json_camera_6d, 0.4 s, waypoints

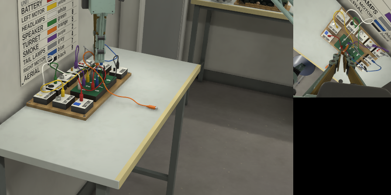R -166 -147 1695, -6 90 43, -26 -43 87, 10. Camera 1577, 8 -89 -44
{"arm": {"position": [-0.166, -0.147, 1.695], "rotation": [-0.965, 0.058, -0.255, -0.255, -0.427, 0.868], "gripper": 0.010}}

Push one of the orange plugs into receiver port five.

{"arm": {"position": [-0.171, -0.171, 1.772], "rotation": [-0.747, 0.012, -0.665, -0.617, -0.385, 0.686], "gripper": 0.000}}
